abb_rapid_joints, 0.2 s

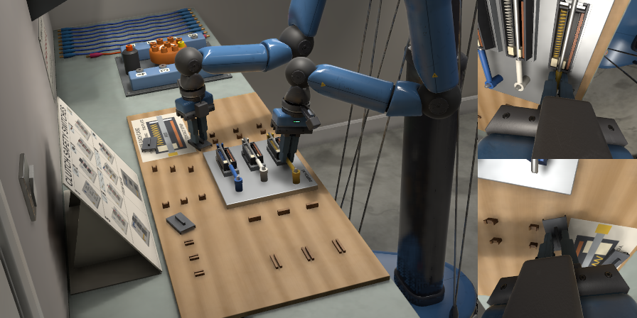R joints -9 13 87 0 -101 -100, 511 -144 39, 0 0 -100, 94 34 0, 17. L joints -31 -18 123 -6 -95 -60, 332 91 59, 21 0 -98, -98 0 -21, 8. Torso joints 782. Base. Camera 754 1454 890, -19 -84 -50, -96 26 -8
T_ROB_R: MoveAbsJ [-9.4,13.1,87.3,0.1,-100.5,-100.5], vmax, fine, tool0;
T_ROB_R: g_MoveTo 16.8;
T_ROB_L: MoveAbsJ [-31.4,-17.8,123.1,-6.4,-95.0,-59.8], vmax, fine, tool0;
T_ROB_L: g_MoveTo 8.5;
Set_torso [781.7];
Set_base [0.0,0.0,0.0];

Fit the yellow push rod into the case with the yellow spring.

T_ROB_R: MoveAbsJ [-9.4,13.1,86.5,0.1,-99.8,-100.5], vmax, fine, tool0;
T_ROB_R: g_MoveTo 0.0;
T_ROB_L: MoveAbsJ [-30.9,-17.7,123.0,-5.8,-95.1,-60.2], vmax, fine, tool0;
T_ROB_L: g_MoveTo 23.5;
Set_base [0.1,0.1,0.0];
